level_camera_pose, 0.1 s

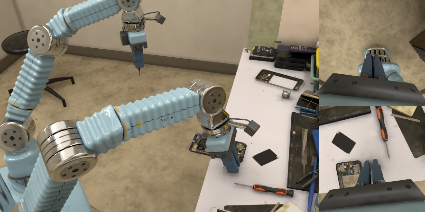R 147 676 596, 33 94 -10, -32 1 -95, 10. L -104 578 965, 0 100 0, 27 0 -96, 7. Camera 695, -4 62 78, 100 6 0
R537669399533594490468501405010 L474644491500600500527500404007

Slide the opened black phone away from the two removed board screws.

R537668399 L474644491500600500527500404000
